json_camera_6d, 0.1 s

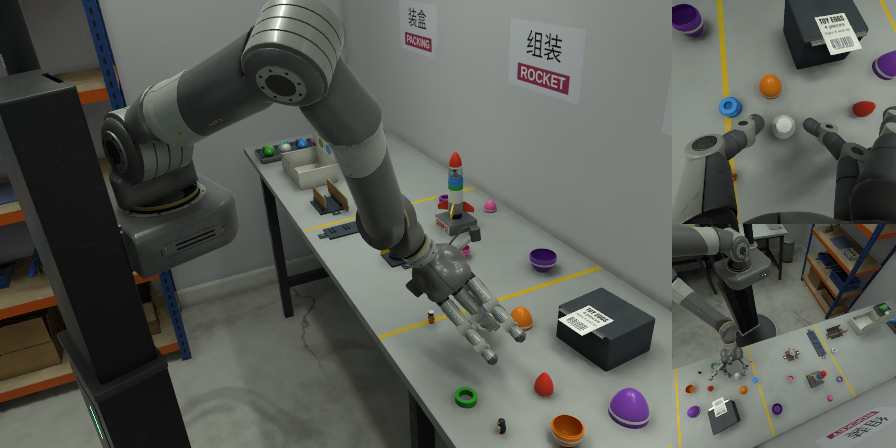R 278 163 1097, 69 61 38, 12 42 -90, 53, tips 0 -39 176, 30 124 157, 0 37 178, -30 124 157. Camera 742, -10 -88 -46
{"arm": {"position": [0.278, 0.163, 1.097], "rotation": [0.708, -0.673, -0.214, 0.124, 0.417, -0.900], "gripper": 0.053, "thumb": [0.000, -0.039, 0.176], "index": [0.030, 0.124, 0.157], "middle": [0.000, 0.037, 0.178], "ring": [-0.030, 0.124, 0.157]}}

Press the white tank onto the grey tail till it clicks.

{"arm": {"position": [0.280, 0.180, 1.105], "rotation": [0.707, -0.674, -0.213, 0.126, 0.416, -0.901], "gripper": 0.053, "thumb": [0.000, -0.039, 0.176], "index": [0.030, 0.124, 0.157], "middle": [0.000, 0.037, 0.178], "ring": [-0.030, 0.124, 0.157]}}
